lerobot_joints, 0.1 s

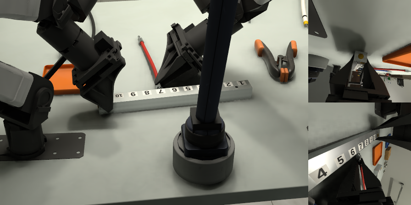R joints 45 16 134 -11 51 52, 226 57 19, -8 81 -58, -11 58 81, 10. L joints 33 -45 160 38 62 -42, 165 166 17, 8 -62 -78, 99 13 0, 30. Camera -638 103 578, 82 -3 -58, -4 -100 -1
{"right_j1.pos": 45.2, "right_j2.pos": 16.3, "right_j3.pos": 133.7, "right_j4.pos": -11.4, "right_j5.pos": 51.1, "right_j6.pos": 51.7, "right_grip.pos": 13, "left_j1.pos": 33.4, "left_j2.pos": -45.3, "left_j3.pos": 159.8, "left_j4.pos": 37.8, "left_j5.pos": 61.9, "left_j6.pos": -42.4, "left_grip.pos": 40}

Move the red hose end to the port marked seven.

{"right_j1.pos": 45.6, "right_j2.pos": 16.3, "right_j3.pos": 134.5, "right_j4.pos": -12.6, "right_j5.pos": 51.2, "right_j6.pos": 52.4, "right_grip.pos": 0, "left_j1.pos": 33.4, "left_j2.pos": -45.3, "left_j3.pos": 159.8, "left_j4.pos": 37.8, "left_j5.pos": 61.9, "left_j6.pos": -42.4, "left_grip.pos": 26}
